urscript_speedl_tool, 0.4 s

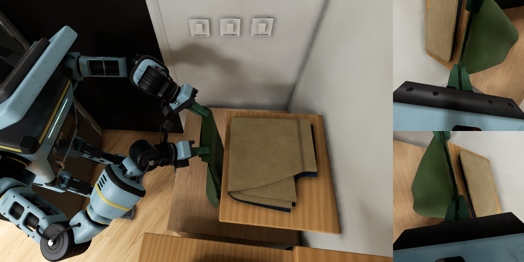R -48 707 346, 75 59 31, 65 -75 -15, 5. L -45 684 477, 72 67 -19, -65 75 14, 4. Base. Camera 1817, -9 86 51, 99 10 0

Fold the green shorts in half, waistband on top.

speedl(in_tool([-0.008, 0.008, 0.007, -0.01, 0.06, 0.05]), a=5) # right
rq_move(255) # right
speedl(in_tool([0.006, -0.014, 0.002, -0.02, -0.06, 0.04]), a=5) # left
rq_move(255) # left
set_base([0.000, 0.000, 0.000])
